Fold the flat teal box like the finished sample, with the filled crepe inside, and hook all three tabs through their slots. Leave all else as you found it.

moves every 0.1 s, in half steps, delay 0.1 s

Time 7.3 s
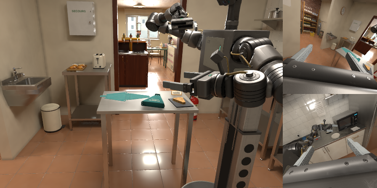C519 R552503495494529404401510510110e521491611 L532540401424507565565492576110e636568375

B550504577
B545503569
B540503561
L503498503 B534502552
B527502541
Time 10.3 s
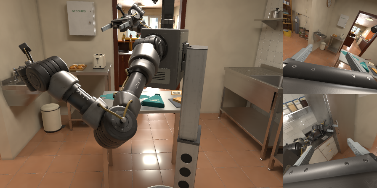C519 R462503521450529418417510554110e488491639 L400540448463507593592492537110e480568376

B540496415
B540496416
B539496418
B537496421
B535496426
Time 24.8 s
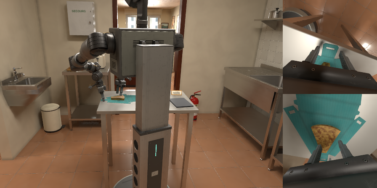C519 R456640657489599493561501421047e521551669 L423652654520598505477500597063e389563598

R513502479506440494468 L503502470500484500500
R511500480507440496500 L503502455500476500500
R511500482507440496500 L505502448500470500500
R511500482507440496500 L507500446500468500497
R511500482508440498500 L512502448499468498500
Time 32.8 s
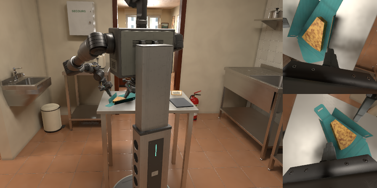C519 R472640639452587506455470584000e545548678 L438643656539589522409534522006e383568589

R549492571481528518500 L499488496501500502500
R548494569483528520500 L505494494501500502500
R548496569483528520500 L503498497
R549500571484528522500
R550502575484530524500
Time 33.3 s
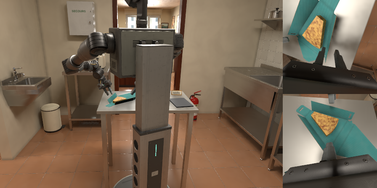C519 R485638657440580506482479596000e576549677 L437641656537590523408533522030e382566589

R547506573488530522500
R547510573488530522500
R547514573490528524500
R550520575491528526500e548522471
R552522576493528525500
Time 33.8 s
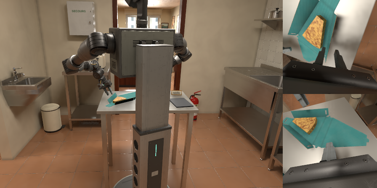C519 R497640675428568514510490599000e596553670 L437641656537590523408533522030e382566589

R549524573493528525500
R539520561496524520500
R530516543496518516500
R516508524498510509500
hold
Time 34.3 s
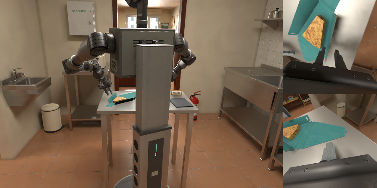C519 R508645692420554526531500595000e603559664 L437641657537590523408533522030e382566589

hold
hold
hold
hold
R494504502 L505504496500496500500
R489508505 L513510494499494498500
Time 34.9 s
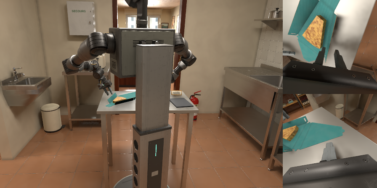C519 R508646693420553528533500594000e603560664 L437641657537590523408533522030e382566589

R483514512500498500500 L517522493499494498500
R479518515500496500500 L515528495
R481518512500496500500 L511530497500498500500
R486514508500496500500 L508522498e504506499
L504512499
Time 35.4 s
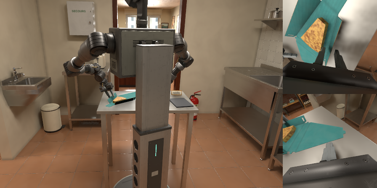C519 R504650696419553526531500595000e598563665 L441647655537590524408534518030e384570588

hold
hold
R500500500 L500498500500500500470
hold
hold
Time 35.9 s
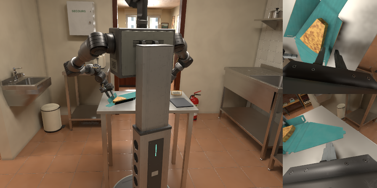C519 R504650696419553525530500595000e597564665 L441647655537590524407533518030e384570588

hold
hold
hold
L499502498502500499500
L499494498505500496500
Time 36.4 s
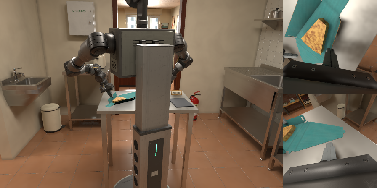C519 R504650696419553525530500595000e597564665 L441647655537590524408534518000e384570588

L499486496512500492500
L498472494519500488500
L499464490525500486500
R494498500 L498464488525500486500
R487500504 L497472490521500487500
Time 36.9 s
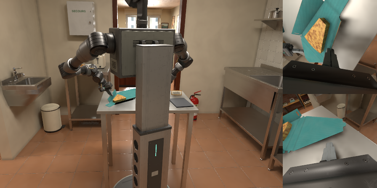C519 R504650696419553525530500595000e597564665 L441641654544582536410538523000e378572580

R471500509 L499484496512500492500
R462500514
R458500515 L503508503494500502500
R466500512 L504518505488500508500
R479500506 L505530509481500512500
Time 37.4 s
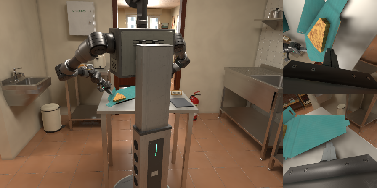C519 R496650699419553525530500595000e591565667 L441640653547579539412540524000e375573574

L507536510476500516500
L507534508477502515500
L507524504483502512522
L502512501
L501504498496502501500
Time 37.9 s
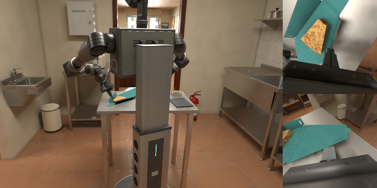C519 R494650699419553525530500595000e589566667 L442647655537589525408534518006e383571586

hold
L499498498500500500504
L496488501
L494476502501502502540
L494464495502506506540
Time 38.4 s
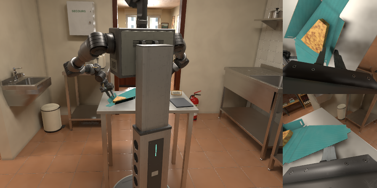C519 R494650699419553525530500595000e589566667 L442646655537590524408534518033e384571587

L502464485503512511532
L513474475507518517500
L526490469508522520500
L532498467508524520500e508492514
L534498469511524522500e511494515
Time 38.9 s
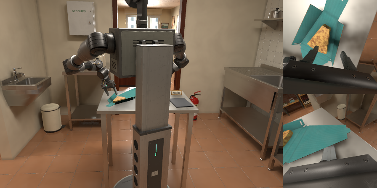C519 R494650699419553525530500595000e589566667 L444640650529593524408521532072e383567589

L532498469512522519500e513498515
L532498467512522519500
R500498500 L525498473509520516500
L519500482508514512500
L512500490504508507500
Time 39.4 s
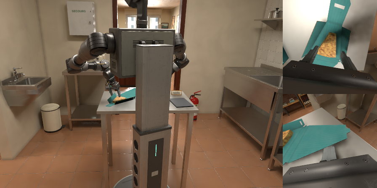C519 R494650699419553525530500595000e589566667 L452639643519594528413502550072e386566593

hold
hold
hold
L499512502499498498497
L499526504
